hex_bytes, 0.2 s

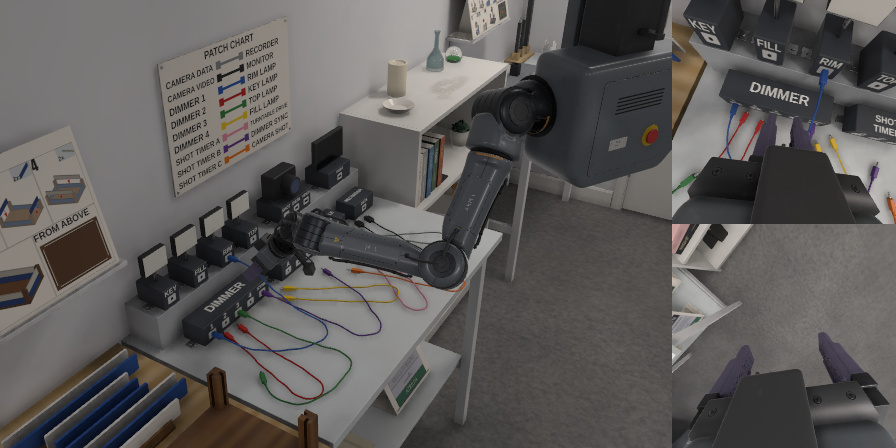R 806 951 2074, 0 100 0, 88 0 47, 94. L -205 975 1413, -58 76 29, 46 0 89, 23. Base. Camera 1126, 0 51 86, 100 0 0

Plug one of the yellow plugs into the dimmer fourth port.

8008008008008008000007BF98779491A7FF6BFF7D800800800
